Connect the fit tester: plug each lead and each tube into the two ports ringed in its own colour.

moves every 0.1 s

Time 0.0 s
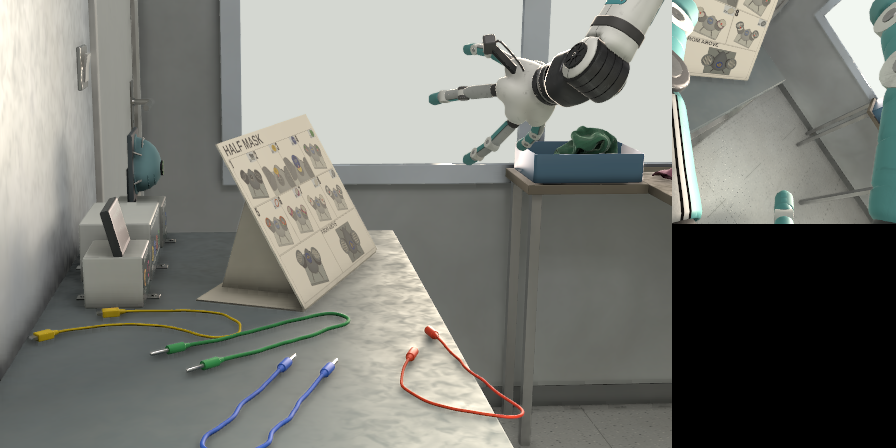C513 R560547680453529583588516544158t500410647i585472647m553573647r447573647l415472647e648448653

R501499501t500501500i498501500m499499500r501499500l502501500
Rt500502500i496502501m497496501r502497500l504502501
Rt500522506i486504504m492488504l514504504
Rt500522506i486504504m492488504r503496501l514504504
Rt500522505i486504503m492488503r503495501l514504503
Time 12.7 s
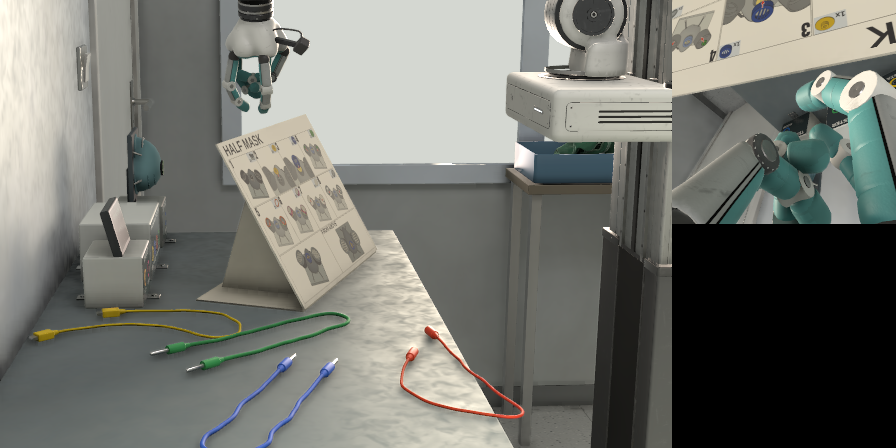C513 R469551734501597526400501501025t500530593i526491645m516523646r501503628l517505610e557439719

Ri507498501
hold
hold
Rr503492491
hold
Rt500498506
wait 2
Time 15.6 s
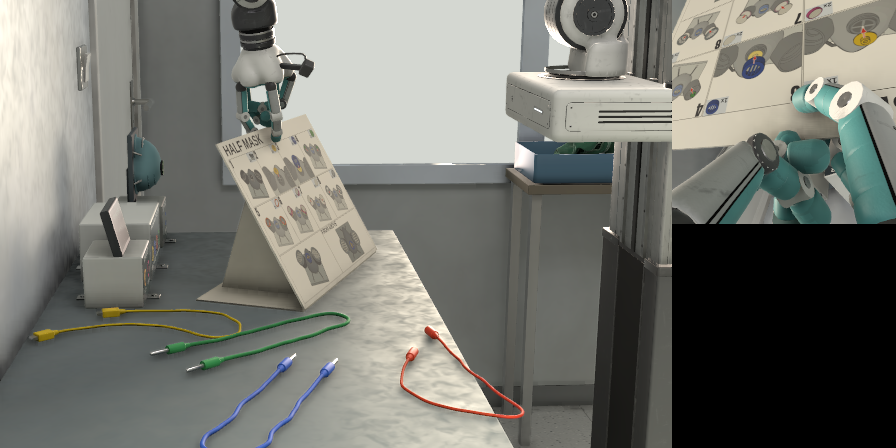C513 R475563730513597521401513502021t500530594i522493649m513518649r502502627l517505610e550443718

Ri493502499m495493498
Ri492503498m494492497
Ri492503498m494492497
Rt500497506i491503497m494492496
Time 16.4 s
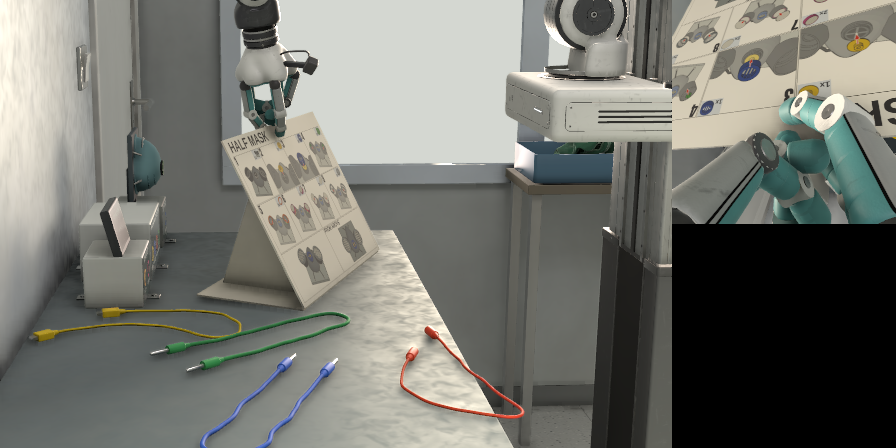C513 R478562729515597520401515501014t500530593i510494646m505511647r502502627l518505610e551443718

R523487496498498494500r503492491
R528486496498498493500i499504499r503492491
R529487496498497493500
R530489498498496493500
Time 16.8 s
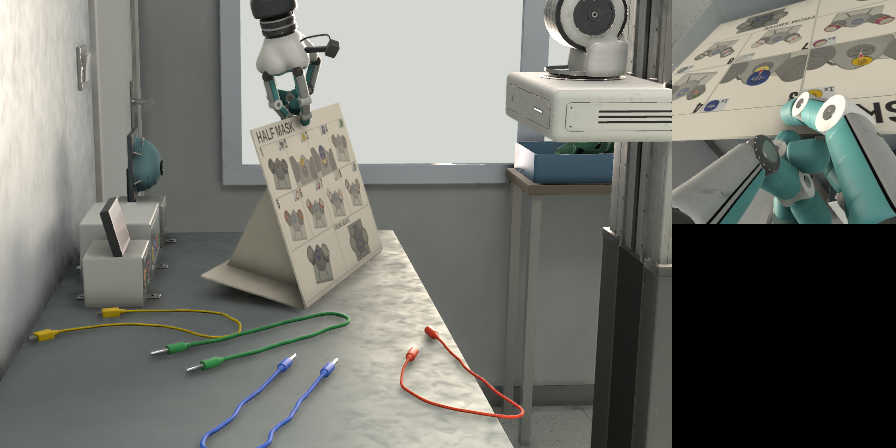C513 R489557727524595518403525497014t500530593i511496646m506510647r502502627l517505610e557438718

R531491500498495494500
R531493503499493496500
R532495506499491497500
R531497509499489497500
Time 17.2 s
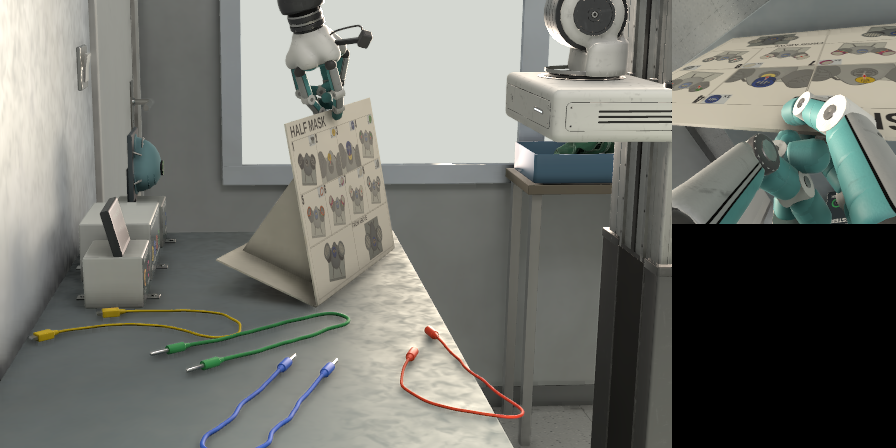C513 R503554728527594520406530485014t500530594i512496647m505510647r502502627l517505610e566434718

R529499511500488498500
R521503510500488499500
R510506509500490499500
R494509506500494499500
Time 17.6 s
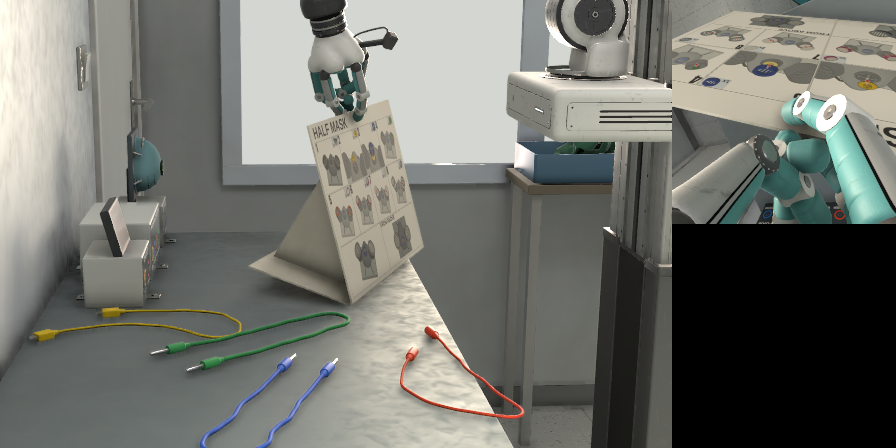C513 R510556732525594523410531471013t500530593i512496647m504510646r502502627l517505610e571431719

R481511503500498500500
R478510501500500501500
R483507500500500502500
R487505500
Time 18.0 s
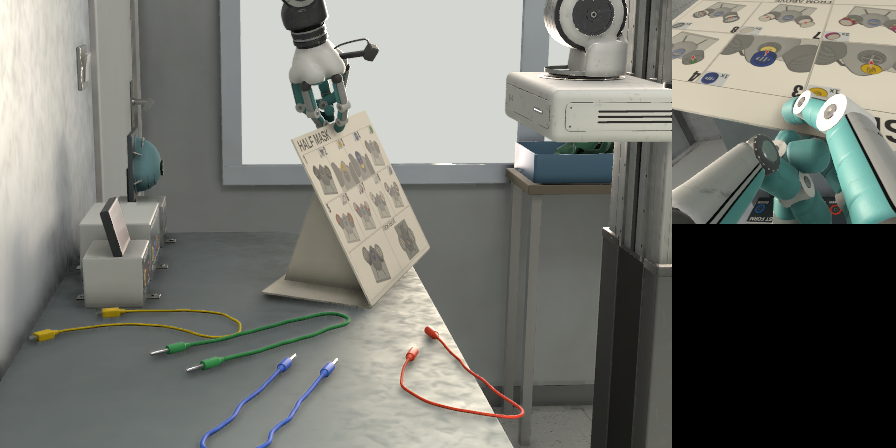C513 R501561732524594524410531470013t500530593i512495647m504510646r502502627l518505610e564435719

R489504501500500502500
R490504501500500502500
R492503501500500502500
R496501501
